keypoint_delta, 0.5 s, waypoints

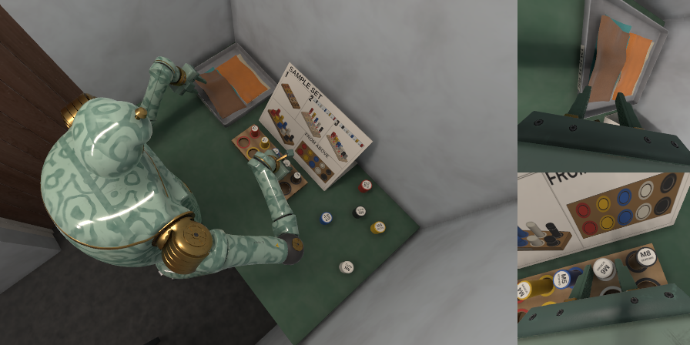R 96 1106 431, 47 82 32, 58 -1 -81, 40. L -253 1025 745, 41 85 31, 69 -52 50, 45. Base. Camera 1164, -1 94 34, 100 1 0

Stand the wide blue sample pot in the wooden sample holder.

R499488500499499503504499495 L501500500498500499498499499 B500500500
